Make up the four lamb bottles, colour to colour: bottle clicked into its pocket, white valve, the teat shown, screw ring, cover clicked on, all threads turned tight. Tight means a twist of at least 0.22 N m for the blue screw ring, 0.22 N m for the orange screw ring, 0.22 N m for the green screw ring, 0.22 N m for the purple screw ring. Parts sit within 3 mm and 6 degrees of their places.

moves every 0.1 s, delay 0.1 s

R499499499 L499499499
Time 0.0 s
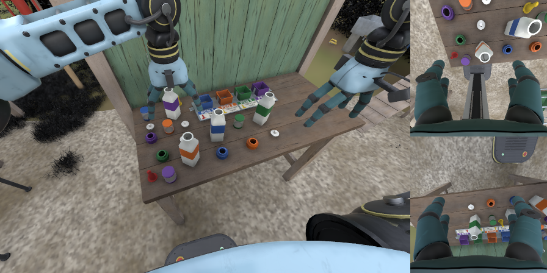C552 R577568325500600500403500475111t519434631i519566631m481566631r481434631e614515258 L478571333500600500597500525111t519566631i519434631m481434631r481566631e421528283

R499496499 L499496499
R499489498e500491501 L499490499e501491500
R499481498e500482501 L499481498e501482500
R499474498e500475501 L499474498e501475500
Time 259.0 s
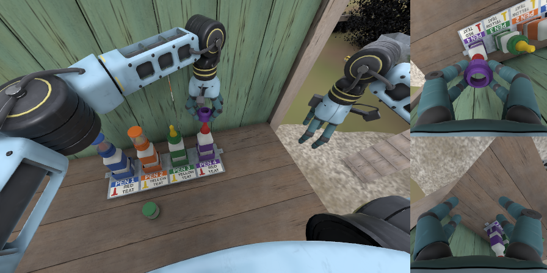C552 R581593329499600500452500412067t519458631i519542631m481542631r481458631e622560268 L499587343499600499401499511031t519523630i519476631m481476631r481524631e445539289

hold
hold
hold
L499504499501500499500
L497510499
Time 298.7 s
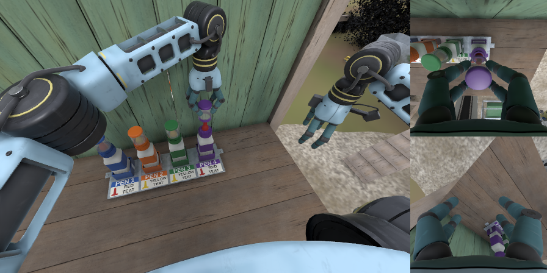C552 R581593329499600500452500412067t519458631i519542631m481542631r481458631e622561268 L499582344500600500597500526023t519519630i519480630m481481630r481520630e446539289

L499522497i501522491m501521492r501478491
L499527498i501522491m501521492r501478491
L499528498i501522491m501521491r501478491
L499525499i501522491m501522491r501478491
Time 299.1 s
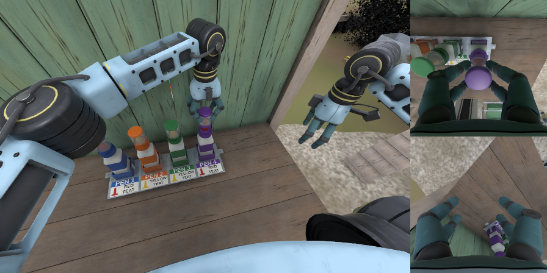C552 R581593329499600500452500412067t519458631i519542631m481542631r481458631e622561268 L499590344500600500597500526023t519519630i519480630m481480630r481520630e445542290

L499521498i501522491m501522491r501478491
L499518498i501522491m501522491r501478491
L499517498i501522491m501522491r501478491
L499515499i501522491m501522491r501478491
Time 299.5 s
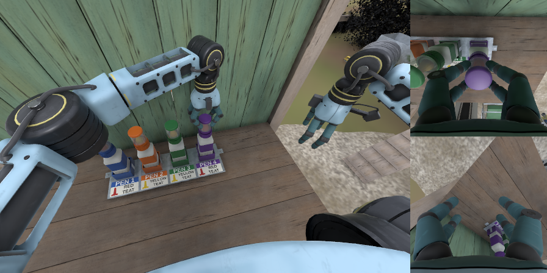C552 R581593329499600500452500412067t519458631i519542631m481542631r481458631e622561268 L499597344500600500597500526023t519519630i519480630m481480630r481520630e444546290

L499516499i501522491m501522491r501478491
L499516499t500487495
L499514499
L499510499
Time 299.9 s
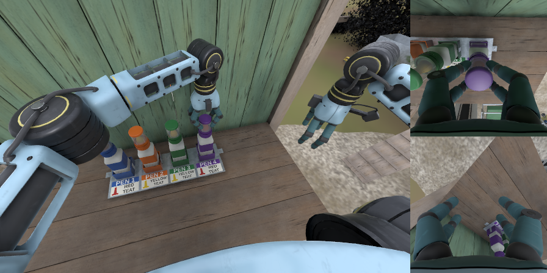C552 R581593329499600500452500412067t519458631i519542631m481542631r481458631e622561269 L499598345500600501597500526023t519520630i519481630m481481629r481520630e444547292

L500504499
L500500499
L500496499
L499495498
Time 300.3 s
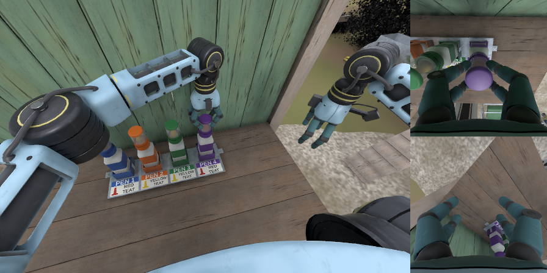C552 R581593329499600500452500412067t519458631i519542631m481542631r481458631e622561269 L499597345500600500597500526023t519519630i519480630m481481630r481520630e444546291

hold
L499496498
hold
hold
L499497498t500493498i500511496m500511496r500488496
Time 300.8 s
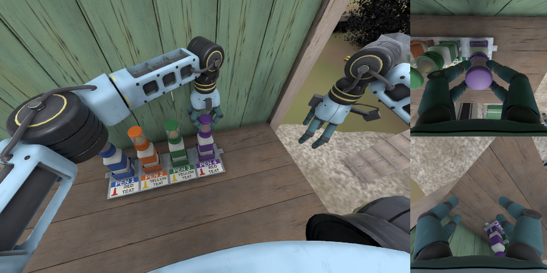C552 R581592328499600500452500412067t519458631i519542631m481542631r481458631e622561268 L499597344500600500597500526023t519519630i519480630m481481630r481520630e444546290

L499498498t500500499i500501500m500500499r500500499
Lt500502500i500498500m500498500r500502500
L499497498t500504500i500496500m500496500r500504500
L499488498t499511501i500490500m500489501r500510500
L500477498t499518501i500482500m500482501r500518500
L500470496t499513501i500486500m500486501r500514500
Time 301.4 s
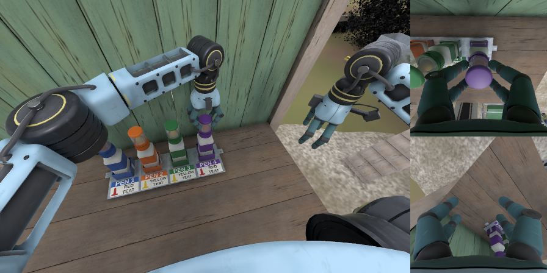C552 R581593329499600500452500412067t519458631i519542631m481542631r481458631e622561268 L499596344500600500597500526034t520525630i519475631m481475630r481526631e444545290

L501468492i500493500m500492500r500507500
L503472481t500501500
L506478469
L509485454
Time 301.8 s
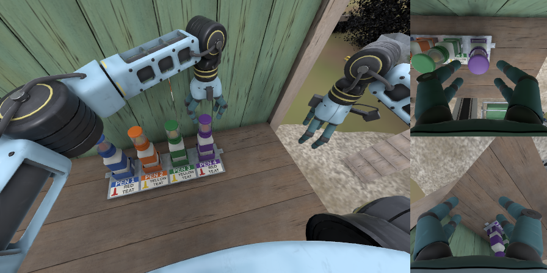C552 R581593329499600500452500412067t519458631i519542631m481542631r481458631e622561268 L499586342500600500597500526059t519538631i519462631m481462631r481538631e443541290

L512489444
L513492442
L512494446
L509495455
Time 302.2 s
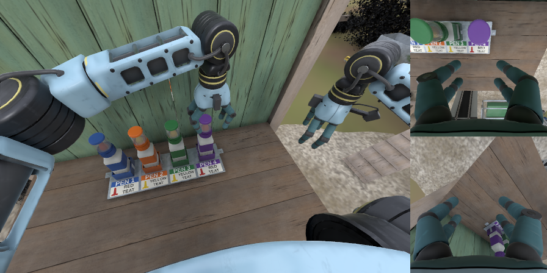C552 R581593329499600500452500412067t519458631i519542631m481542631r481458631e622561268 L504581326500600501597500526059t519538631i519462631m481462631r481538631e437539289

L507496465
L504498477
hold
hold
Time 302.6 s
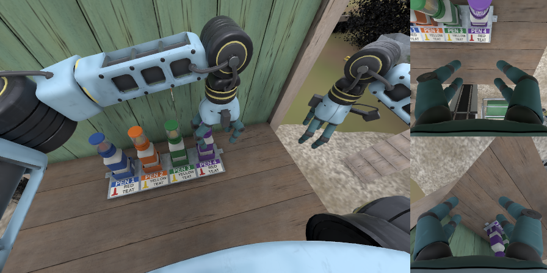C552 R581593329499600500452500412067t519458631i519542631m481542631r481458631e622561268 L507580314500600501597500526059t519538631i519462631m481462631r481538631e435538289

hold
hold
hold
hold
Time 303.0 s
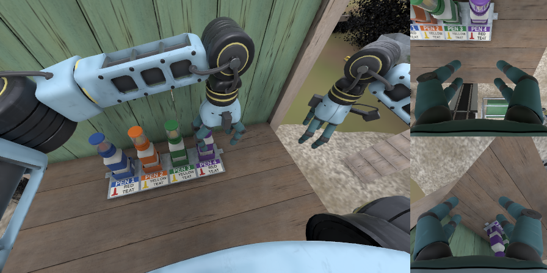C552 R581593329499600500452500412067t519458631i519542631m481542631r481458631e622561268 L507580313500600500597500526059t519538631i519462631m481462631r481538631e435538289

hold
hold
hold
hold
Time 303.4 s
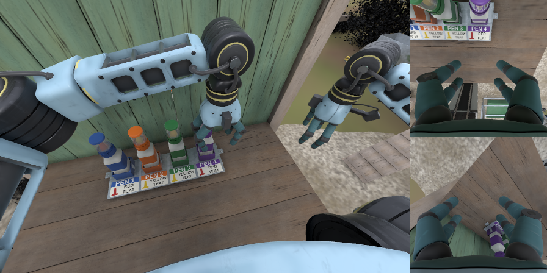C552 R581593329499600500452500412067t519458631i519542631m481542631r481458631e622561268 L507580313500600500597500526059t519538631i519462631m481462631r481538631e435538289

done
